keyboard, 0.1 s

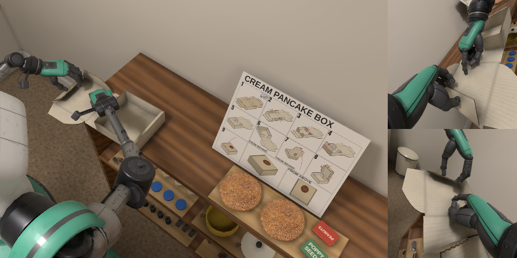R -349 1189 905, -8 99 15, -40 -17 90, 0, tips 33 78 95, 29 110 121, 5 40 64, -10 37 58, -22 38 55. L -459 1144 985, 25 97 7, -94 26 -24, 39, tips 15 -21 124, 21 -75 125, 4 -75 125, -13 -76 122, -28 -78 109. Base. Camera 1948, 0 82 57, 100 0 0

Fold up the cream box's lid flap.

L> a8 r3 w5 l1 x2 thumb 1 1 0
